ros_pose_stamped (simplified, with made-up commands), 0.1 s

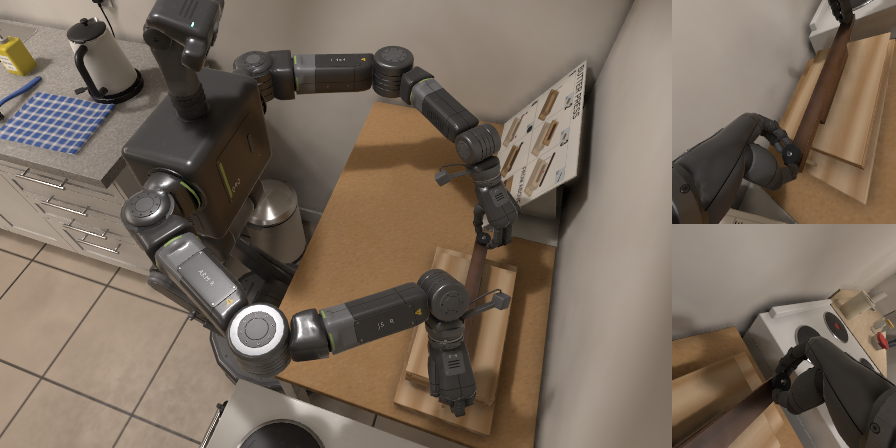R 628 -280 145, 0 0 -100, 49 -87 0, 22, tips 13 27 124, 23 62 125, 7 66 125, -10 43 56, -22 42 51. L 628 84 146, -1 -1 -100, -76 65 0, 28, tips 18 -26 124, 24 -71 125, 6 -66 125, -10 -43 56, -22 -42 51. Base. Camera 562 -572 1045, -25 53 -81, 94 34 -6
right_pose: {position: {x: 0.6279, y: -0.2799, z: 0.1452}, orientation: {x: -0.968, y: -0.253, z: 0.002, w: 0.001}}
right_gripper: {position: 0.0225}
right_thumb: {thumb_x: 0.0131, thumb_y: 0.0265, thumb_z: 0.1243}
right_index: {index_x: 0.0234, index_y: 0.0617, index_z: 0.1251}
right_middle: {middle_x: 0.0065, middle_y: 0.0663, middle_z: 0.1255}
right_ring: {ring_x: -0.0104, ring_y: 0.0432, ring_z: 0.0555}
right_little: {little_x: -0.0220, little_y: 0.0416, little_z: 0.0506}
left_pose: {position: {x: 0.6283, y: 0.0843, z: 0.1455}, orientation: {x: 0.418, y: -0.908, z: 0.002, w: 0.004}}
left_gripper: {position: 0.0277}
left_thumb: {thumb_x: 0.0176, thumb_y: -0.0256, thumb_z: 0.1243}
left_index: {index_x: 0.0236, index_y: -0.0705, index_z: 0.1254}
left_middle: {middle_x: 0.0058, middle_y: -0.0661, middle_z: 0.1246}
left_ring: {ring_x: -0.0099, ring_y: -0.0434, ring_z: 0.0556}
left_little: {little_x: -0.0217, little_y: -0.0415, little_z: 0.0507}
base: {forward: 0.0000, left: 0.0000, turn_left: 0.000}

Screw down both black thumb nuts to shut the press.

right_pose: {position: {x: 0.6256, y: -0.2816, z: 0.1452}, orientation: {x: -0.957, y: -0.291, z: -0.001, w: 0.002}}
right_gripper: {position: 0.0241}
right_thumb: {thumb_x: 0.0120, thumb_y: 0.0259, thumb_z: 0.1242}
right_index: {index_x: 0.0240, index_y: 0.0634, index_z: 0.1251}
right_middle: {middle_x: 0.0069, middle_y: 0.0682, middle_z: 0.1256}
right_ring: {ring_x: -0.0106, ring_y: 0.0435, ring_z: 0.0553}
right_little: {little_x: -0.0216, little_y: 0.0416, little_z: 0.0506}
left_pose: {position: {x: 0.6261, y: 0.0804, z: 0.1477}, orientation: {x: 0.417, y: -0.909, z: 0.001, w: 0.002}}
left_gripper: {position: 0.0396}
left_thumb: {thumb_x: 0.0159, thumb_y: -0.0189, thumb_z: 0.1243}
left_index: {index_x: 0.0236, index_y: -0.0751, index_z: 0.1254}
left_middle: {middle_x: 0.0057, middle_y: -0.0735, middle_z: 0.1245}
left_ring: {ring_x: -0.0099, ring_y: -0.0419, ring_z: 0.0596}
left_little: {little_x: -0.0217, little_y: -0.0400, little_z: 0.0537}
base: {forward: -0.0001, left: 0.0000, turn_left: 0.002}
